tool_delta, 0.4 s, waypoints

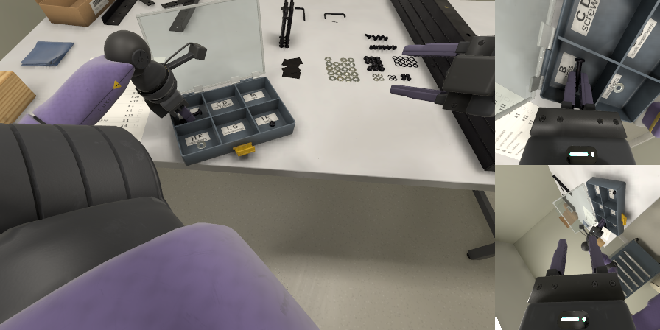R 197 185 251, -53 43 73, -11 82 -56, 34. L -132 384 372, 28 94 20, 58 0 -81, 7. Camera 404, 0 85 53, 100 0 0

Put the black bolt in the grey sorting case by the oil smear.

R500500500500500500500 L500500500500500500515
